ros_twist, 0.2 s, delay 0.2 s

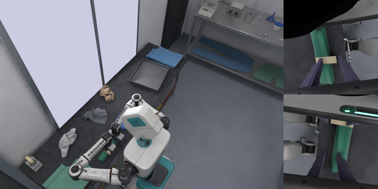R 329 -8 31, -2 0 -100, 100 4 -2, 36. L 328 101 36, 0 0 -100, -100 -4 0, 50. Base. Camera -202 532 1639, 33 -53 -78, -81 -58 6

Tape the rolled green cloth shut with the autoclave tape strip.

right_twist: {linear: {x: 0.000, y: 0.000, z: 0.000}, angular: {x: 0.00, y: 0.00, z: 0.00}}
right_gripper: {position: 0.036}
left_twist: {linear: {x: -0.033, y: 0.001, z: -0.003}, angular: {x: 0.00, y: 0.00, z: 0.00}}
left_gripper: {position: 0.050}
cmd_vel: {linear: {x: 0.000, y: 0.000}, angular: {z: 0.00}}
